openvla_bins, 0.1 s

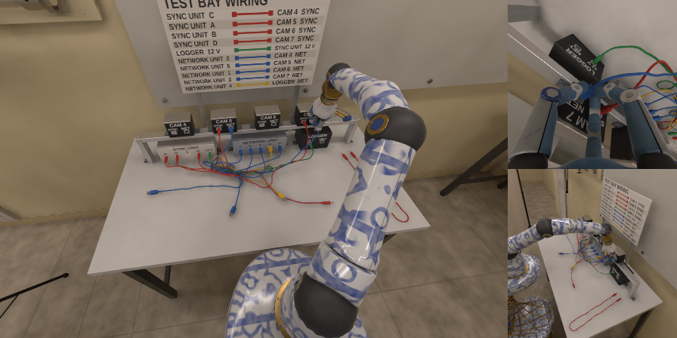R 263 -185 864, 2 39 92, -94 33 -12, 9, tips 0 -16 147, 8 8 144, -6 9 145. Base. Head -8 50. Camera 1525, 0 -64 -77

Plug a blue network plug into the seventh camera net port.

128 128 128 128 128 128 0 128 130 127 126 127 126 130 127 126 128 128 128 128 128
